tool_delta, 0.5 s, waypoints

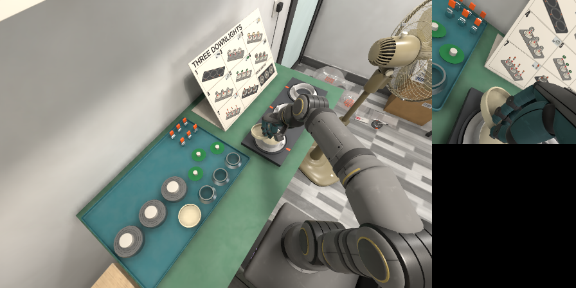R 151 581 373, 5 99 -14, -50 15 85, 0, tips 13 35 104, 21 45 105, 6 45 105. Base. Camera 688, -4 86 51, 100 5 0

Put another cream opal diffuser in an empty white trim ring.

R368538497502503534500t503519492i497491496m499490495 B500500500
